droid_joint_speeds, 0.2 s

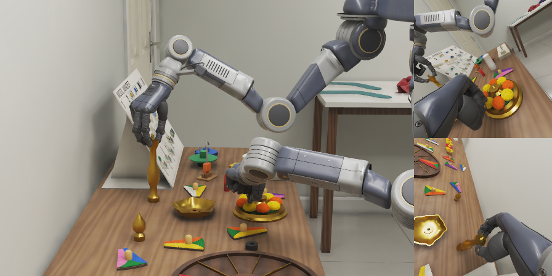R joints -6 54 14 67 15 -93 -42, 635 -135 942, 0 0 -100, 75 66 0, 22, tips 15 27 124, 24 65 126, 7 64 125, -10 40 59, -21 39 54. L joints 50 40 -81 88 90 -66 -60, 418 21 826, -6 -34 -94, -11 94 -34, 0, tips 21 -44 81, 16 -54 126, 6 -44 74, -10 -40 66, -22 -39 60. Torso joints 555. Base. Camera 716 1360 1330, -14 -96 -25, -99 14 0

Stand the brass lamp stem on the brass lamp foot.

[0.00, 0.00, 0.00, 0.00, 0.00, 0.00, 0.00, 0.92, 0.002, 0.005, -0.003, -0.001, -0.006, -0.005, -0.003, -0.005, -0.005, 0.000, 0.002, -0.006, -0.001, 0.005, -0.006, 0.00, 0.00, 0.00, 0.00, 0.00, 0.00, 0.00, 1.00, 0.000, 0.000, 0.000, 0.004, 0.017, -0.003, 0.000, 0.000, 0.000, 0.000, 0.000, 0.000, 0.000, 0.000, 0.000, 0.000, 0.000, 0.000, 0.00]
